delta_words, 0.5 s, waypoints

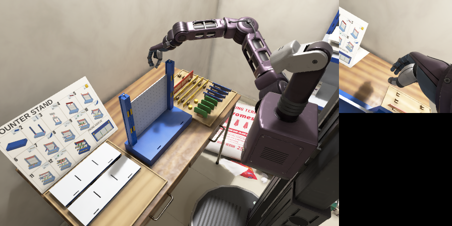R -68 591 886, -18 96 -22, -81 -1 59, 15, tips 13 25 105, 20 53 105, 5 52 105, -8 33 55, -17 33 50. Base. Camera 873, 0 72 70, 100 0 0

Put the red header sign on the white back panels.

R right 102 down 119 away 113 tipnear 1 cw 2 tipright 1 open 1t500499499i500500500m500500500r500500499l500500500
